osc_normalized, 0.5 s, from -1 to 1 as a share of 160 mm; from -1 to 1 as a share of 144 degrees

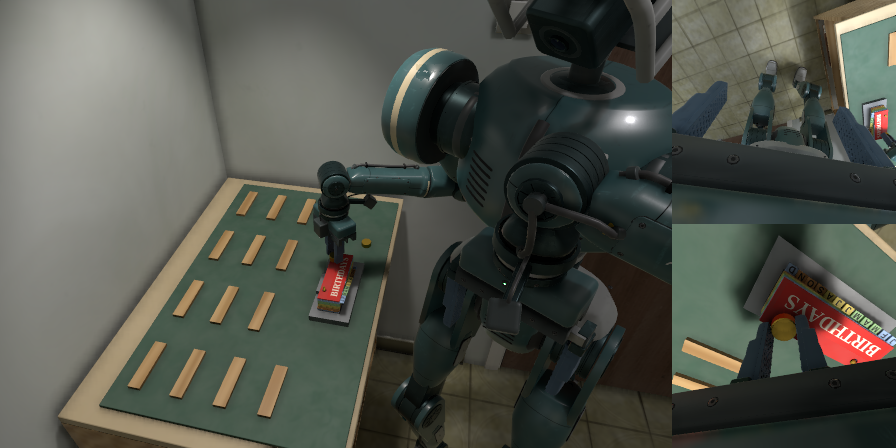R 94 -398 86, 0 0 -100, 24 97 0, 24. L 339 98 438, 0 0 -100, 0 -100 0, 110. Base. Camera 678 199 862, -54 -55 -64, -70 71 -2

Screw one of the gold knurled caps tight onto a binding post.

[0.001, -0.002, 0.006, -0.002, 0.000, 0.052, 0.28, 0.000, 0.000, 0.000, 0.000, 0.000, 0.000, -1.00, 0.000, 0.000, 0.000]
